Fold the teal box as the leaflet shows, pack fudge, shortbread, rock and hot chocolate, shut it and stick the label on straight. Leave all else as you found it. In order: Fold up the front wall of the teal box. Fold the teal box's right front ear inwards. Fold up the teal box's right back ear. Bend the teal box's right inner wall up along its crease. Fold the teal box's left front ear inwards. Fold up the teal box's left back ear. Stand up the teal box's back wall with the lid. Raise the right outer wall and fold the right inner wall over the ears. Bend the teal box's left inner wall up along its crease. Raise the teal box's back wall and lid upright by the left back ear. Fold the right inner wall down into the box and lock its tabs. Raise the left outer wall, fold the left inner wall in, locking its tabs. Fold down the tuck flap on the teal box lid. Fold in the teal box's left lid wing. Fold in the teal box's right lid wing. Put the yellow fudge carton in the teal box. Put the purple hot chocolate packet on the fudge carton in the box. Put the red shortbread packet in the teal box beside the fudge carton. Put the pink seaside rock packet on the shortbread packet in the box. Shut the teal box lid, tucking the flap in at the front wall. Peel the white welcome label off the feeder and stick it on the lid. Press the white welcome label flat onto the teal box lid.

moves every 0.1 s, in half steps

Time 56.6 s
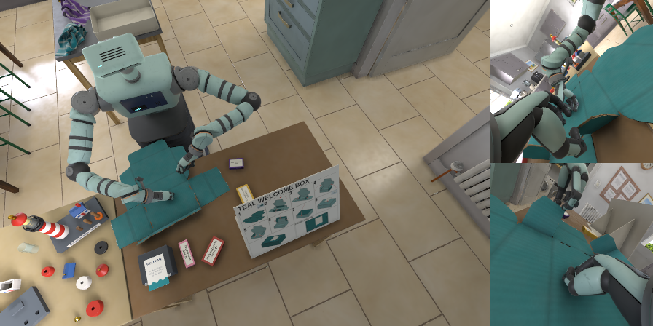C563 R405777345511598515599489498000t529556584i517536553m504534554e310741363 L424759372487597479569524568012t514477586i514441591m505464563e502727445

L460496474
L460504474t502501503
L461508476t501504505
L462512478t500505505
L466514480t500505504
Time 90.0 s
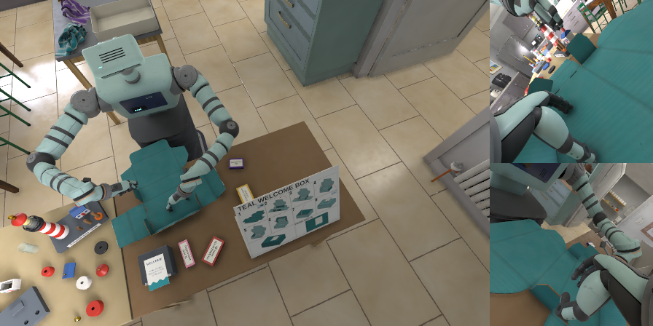C563 R370748344498599510586497550015t514520591i514559592m505537562e290715361 L418772336499600498585502553075t512505605i517417606m503417605e476731410

hold
hold
Ri500501501m500500501 Lm500505501
Rt500495506i500507508m500501510
Rt500484512i501518513m499509527
Rt499475512i502524511m498533539
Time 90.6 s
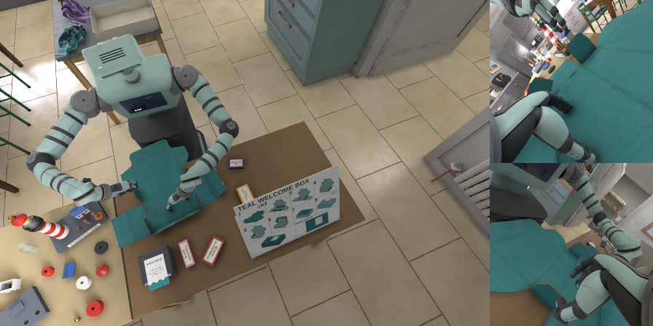C563 R370748344498599510586497550034t514510601i514573603m504540582e290715361 L418772336499600498585502553075t513505605i517417606m503417605e476731410

Rt499475506i504519504m499550531 Lt504491501
Rm500538515
Ri502504498m500524502
Rm500510500
Rt499499500
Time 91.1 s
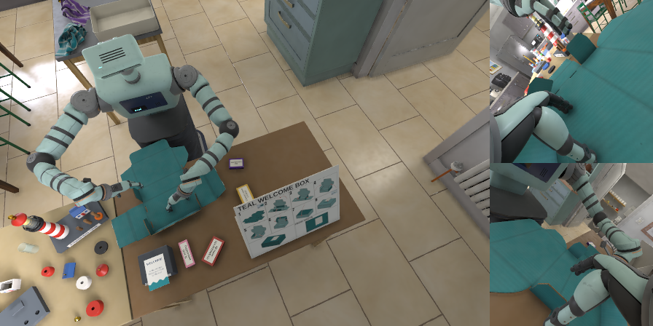C563 R370748344498599510586497550081t513490603i517585606m504588606e290715361 L418772336499600498585502553075t513505604i517417606m504417605e476731410

hold
Lt503490502
Rt500510502i500497500m500495500 L502510503t501491501i500504500m500507501
Rt500513502i500491500m500489500 L502486503t500487500i500510499m500512500
Rt500512501i500492500m500489500 L501454502i500510499
Rt500509500i501494499m500489500 L500416503t500490500i501510500m500511500
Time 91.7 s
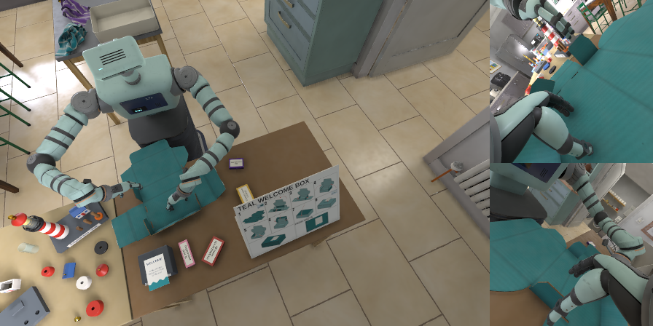C563 R370748343498599511587497550066t513499605i517577606m504580606e290715361 L418768336499600499585501553055t513494605i517426605m503426605e477729410

Ri501493499m500489500 L498400504i501510500m500510500
Ri500491499m500488499 L496400501t501485498i500510499m500505499
Rt500502498i500490499m500490499 L481422479498498504500t500499500i500501500m500501500
Rt500507499i500495500m500495500 L460458450495498506500t499498500i500501500m500502500
Rt500506500i500499500m500499500 L446484433493498507500t500489498i500509499m500506499
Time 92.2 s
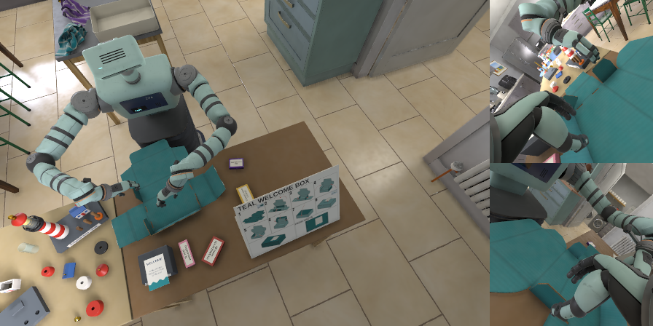C563 R370748344498599510586497550047t513506605i518566605m504565605e290714361 L415747333498600497584503554037t513485604i518435605m503434605e473717404

Rt500509499i500493499m500496499 L438496429491496509500t500499500i500502500m500502500
Rt500501500i500498500m500498500 L437498427491496509500t500493499i500504500m500503500
Rt500501500m500500501 L438498429489496508500t500506501i500496501m500499501
Rt501515498i500492499m500496500 L442500435490496507500
Rt500502500i500501500m499500500 L452500446492496506500i500497500
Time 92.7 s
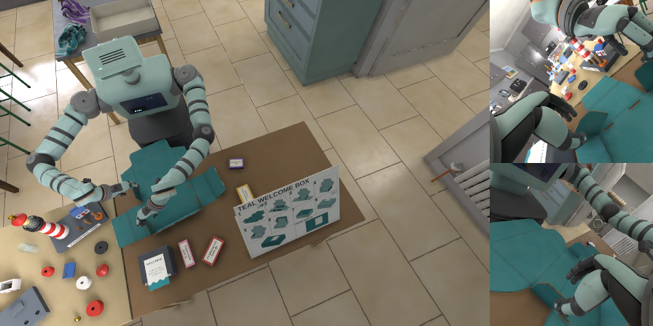C563 R370748343498599510586497550033t513516604i518561605m504563605e290714361 L397746311490599490582514556032t513483604i518438606m504437605e449716393

Rm500501500 L469502466493496505500t500502500
L489500488
L500500500
Rt500499500
hold
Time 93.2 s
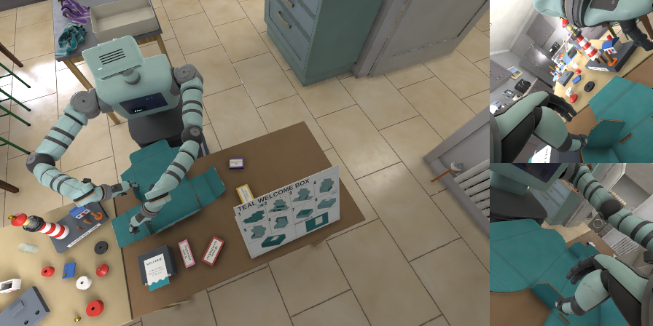C563 R370748343498599510586497550035t513515604i518563605m504563605e290714361 L392746305488598488581517557035t513484604i518437605m504437605e440714391

hold
hold
R501496504 L502496510
L502496513
R501496504
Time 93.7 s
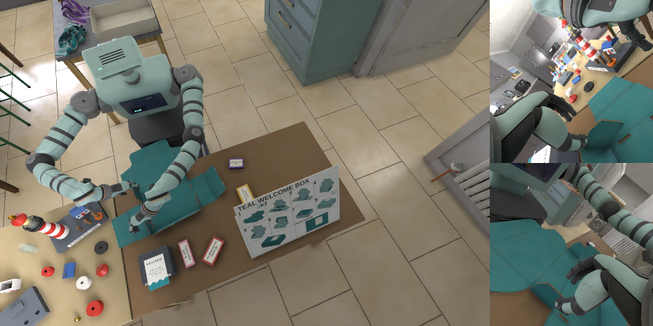C563 R370748344498599511586497550036t513515604i518563605m504563605e290714361 L392746306488598488581517557035t513484604i518437605m504437605e442715392

hold
L501496504
hold
R501502504t500504500i500496500m500495500 L501502504t500496500i500504500m500505500
R502518506500502500500t500505500 L501518504t500495500i500505500
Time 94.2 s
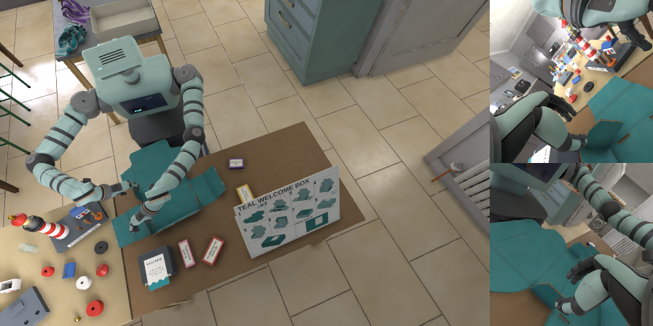C563 R370748344498599511586497550035t513515604i518563605m504563605e290714361 L392746306488598487581517557035t513484604i518437605m504437605e442715392

R503530508i500496500m500495500 L502534506t500495500m500505500
R504534509t500504500i500496500m500495500 L502540506t500496500i500505500m500505500
R501536509500502500500t500504500i500496500m500495500 L501538504t500496500i500505500m500505500
R501534509i500496500m500495500 L501538504t500496500i500505500m500506500
R501528509t500504500i500496500m500495500 L502532506t500496500i500505500m500506500
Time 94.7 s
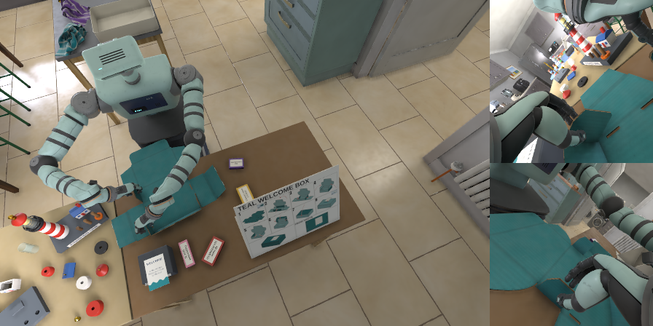C563 R370758345498599511587496549020t513522604i518556605m504554605e289720362 L392758306488598488581517557018t513477604i518445605m504446606e441721392

R502514506t500504500i500496500m500495500 L502514506t500496500i500505500m500506500
Rt500504500i500496500m500495500 Lt500496500i500505500m500506500
Rt500504500i500496500m500495500 Lt499496500i500505500m500506500
Rt500504500i500496500m500495500 Lt499496500i500505500m500506500
Rt500504500i500496500m500494500 Lt500495500i500505500
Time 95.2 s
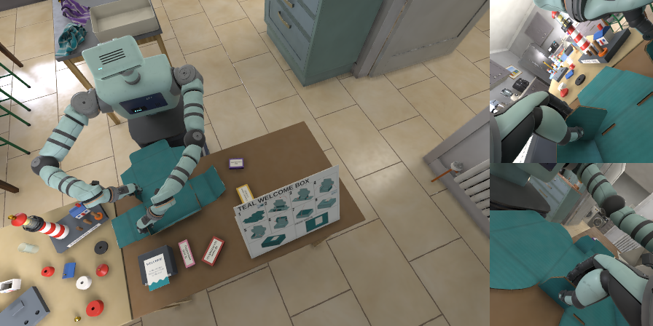C563 R370760346498599511587496549008t513528604i518550605m504547606e289721363 L392760306488598487581517557005t513471604i518453606m504455606e441722392

Rt500504500i500496500 Lt500495500i500506500m500501499
Rt500504500i500495500 Lt500497499i500502499m500503498
Rt499500500i500495500m500499499 Lt501491497i499505497m500506497
Rt500502499m500498499 Lt502485494i499509495m501508496
Rt501509497i499496498m500495498 Lt502483492i499510495m501508496
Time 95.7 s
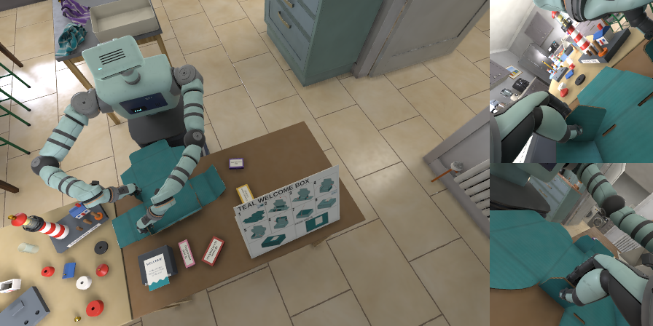C563 R370760346498599511587496549001t513530605i518544606m504544606e289721363 L392760306488598488581517557000t513468604i518457604m503457605e441722392

Rt502517494i499493496m500494497 Lt502483493m501508496
Rt502520492i499491495m500493496
Rt502518493m501492496 L501494504
Lm499508496
L502494506
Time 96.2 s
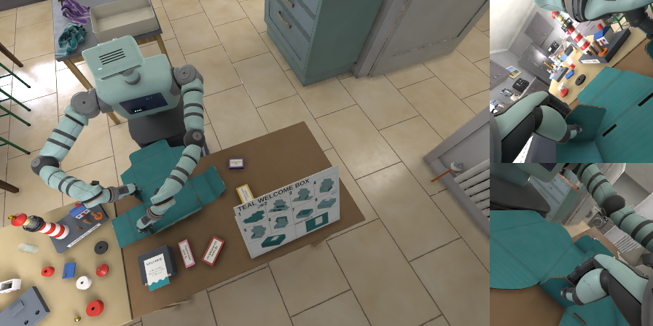C563 R370760346498599511587496549000t513532604i517543604m505543606e289721363 L392760306488598488581517557000t513468604i518457604m504457605e441722392

hold
hold
L498500511
R501496502 L494502519
R507492493 L495504523e519508506
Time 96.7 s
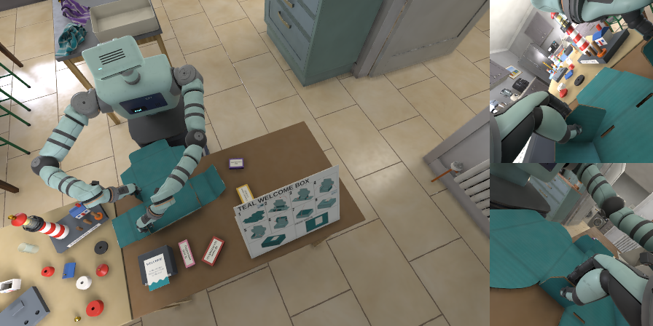C563 R370760346498599511587496549000t513532604i517543604m505543606e289721363 L392760308488598487581517557000t513468604i518457604m503457605e443723393

R515486482 L493504525
R517486476 L493506522
R518488473m499491495 L492506520
R519492472 L494500516
R520496469
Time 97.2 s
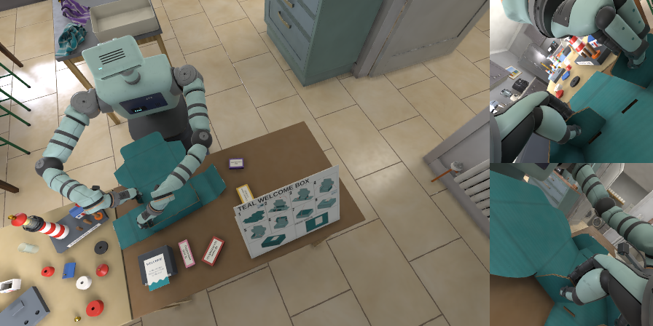C563 R374758339498599512587496549000t514533604i517543604m504543606e295720360 L390762312488598487581517557000t511468604i518457604m503457605e448725395

R520502469
R520508469
R516512471t499517493
R513514476
R508512487
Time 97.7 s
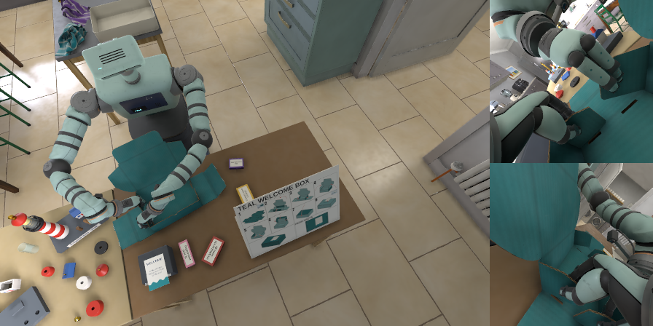C563 R378759332498599512587496549000t515533604i517543604m504543606e304721358 L390762312488598487581517557000t510468604i518457604m503457605e448725395

Lt505483493
hold
hold
Rt498515494i500494498 Lt503491497i499505498m501504498
Rt497513495i500495498 Lt499500500i500501500m500501500
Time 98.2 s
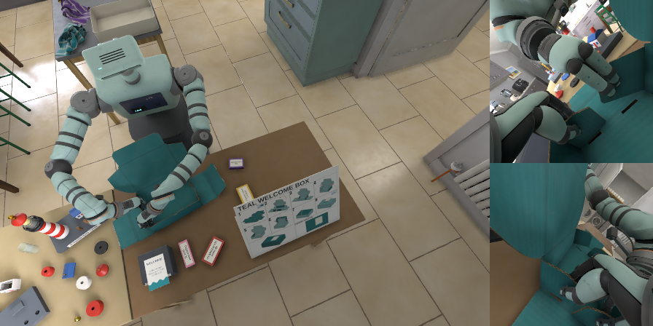C563 R379760330498599511587496549000t515533604i518543604m504543606e305721358 L390762312488598487581517557000t511468604i517457605m503457605e448725395

Rt497512495i500496498m500492495 Lt500501500i500499500m500499500
Rt497511496 Lt500501500i500498500m500498500
Ri499496499m500493496 Lt501501500i500498500m500498500
Rt497510496 Lt501502500i500497500m500497500
Lt502508500i500491500m500489500
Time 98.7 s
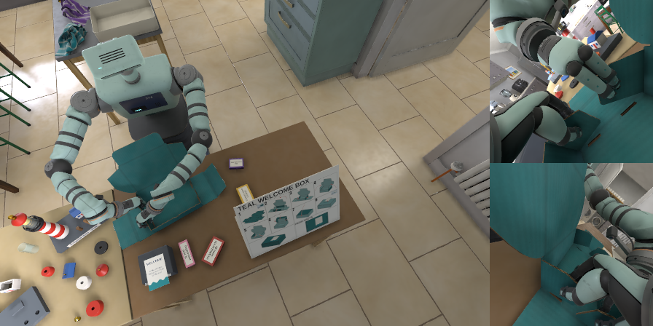C563 R379760331498599511587496549000t514533604i517544605m504543606e305721358 L390762313488598487581517557005t510472604i518454605m503454605e448726395

L501498502t502513500i500485500m500486499
Lt502517500i500481501m500485500
R501502502t497509497 Lt501519500i500480500m501482500
Lt500518500i500482500m501481500
Lt500511500
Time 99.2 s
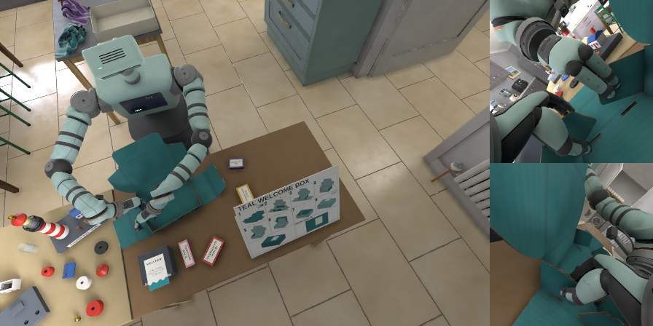C563 R379760331498599511587496549000t514532604i517543605m504543606e305721358 L390762312488598487581517557052t512494605i518429605m503430605e448726395

hold
hold
hold
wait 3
Rt496510497i500497499 L501486502
L501466502
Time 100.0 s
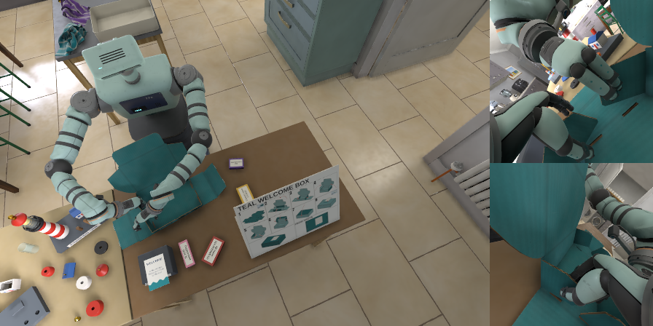C563 R379760331498599511587496549000t514532604i517543605m504543606e305721358 L390760312488598488581517557063t512499604i518423605m504423605e448725394

L503442505
L509420509500498500500
L529426524502490503500
L565454550507476507500
L593480569511468509500e620494552
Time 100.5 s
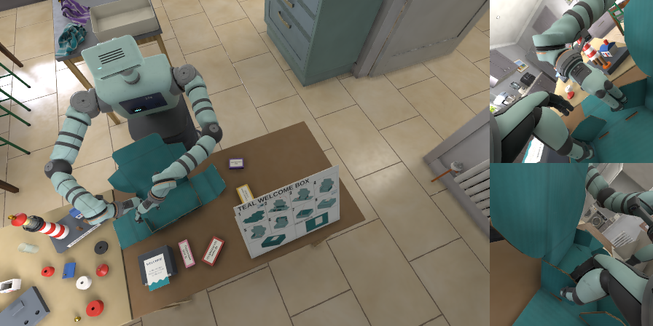C563 R379760330498599511587496549000t513532604i517544605m504543606e305721358 L399745319486598489572518567063t512499604i518423605m504423605e460718397

L601492578512466511500
R503504498498498501500 L602498579515464511500
R508508490500496500500 L601498578515464511500
R510514486500496500500 L600498576515464511500
R511516485498496501500 L601498578517464510500
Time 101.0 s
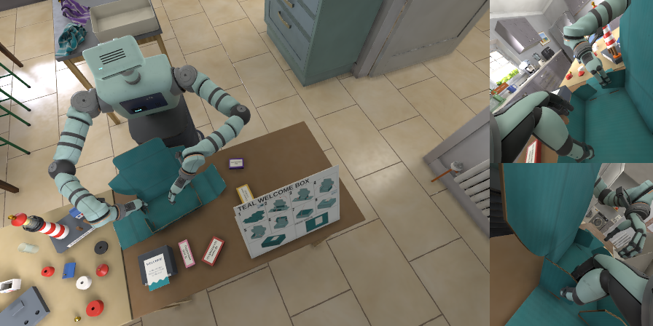C563 R381762328498599511586496551000t513532604i517544605m504543606e308722357 L427744340479598495544514589063t512499604i518423605m504423605e489716418

R510518483498496501500 L601498578517464510500
R510520486 L601496578514464510500
R506524491 L600496576514464510500
R500528497 L600498576515464511500
R497532500 L600498576514464510500
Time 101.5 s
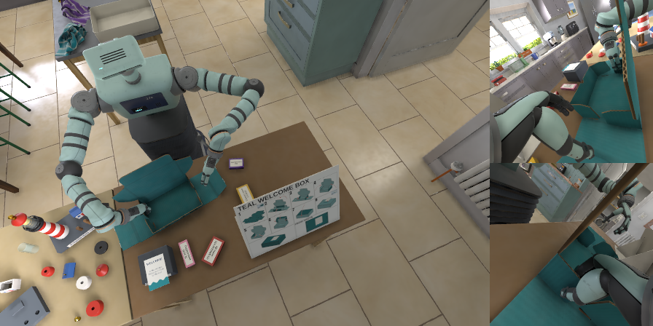C563 R383767325497599511585496552000t512533604i517544605m504543605e314724357 L454744361471596498510505599063t512499604i518423605m504423605e504707447

R497536500 L601496578514464510500
R497544500t502510496i500495497m500496498 L588514565513470508500
R497548500 L563546544511478505500
R494542499 L536560523507488503500
L514552510
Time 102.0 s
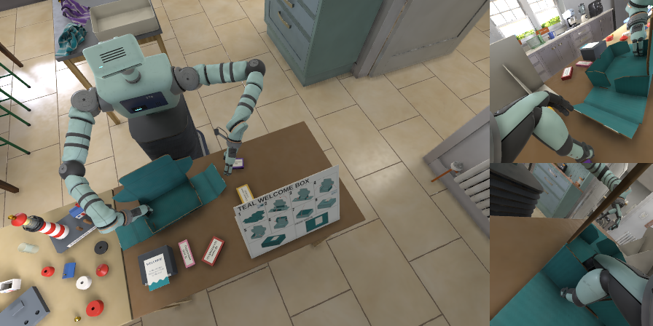C563 R383771325498599510585497552000t513532604i518543604m504542604e315727357 L472753375466594499489497599063t512499604i518423605m504423605e506699467

L503534500
R496530501 L498514497
hold
hold
L499498496500498500500
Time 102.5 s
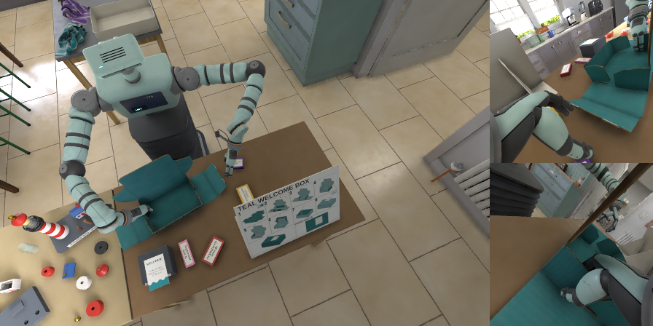C563 R383771325498599510585497552000t513532604i518543604m504542604e315727357 L472756375466594499489497599063t512499604i518423605m504423605e506701467

hold
L499498498
L500506500
L501522502
L496534498500498500500
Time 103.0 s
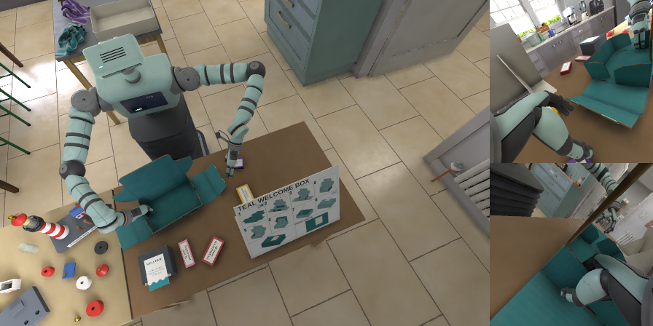C563 R383771325498599510585497552000t513532604i518543604m504542604e315727357 L472760375466594499488497599063t512499604i518423605m504423605e506702467

L487536492
L479526488
L472506481
L467494477
L464494477
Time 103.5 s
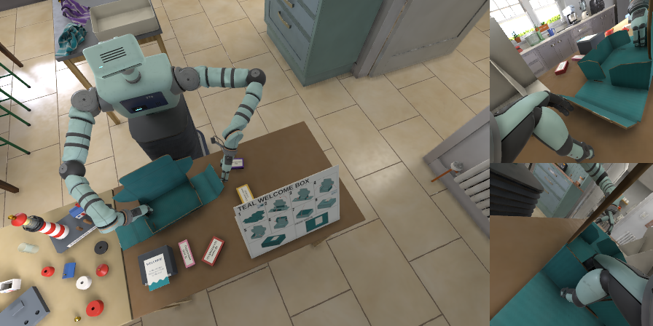C563 R383771325498599510585497552000t513532604i518543604m504542604e315727357 L465764371466594498488497599063t512499604i517423605m504423605e507707462

L467508477
L471526479e496526471
L476532483e496524473
L480526485
L485512489499504498500
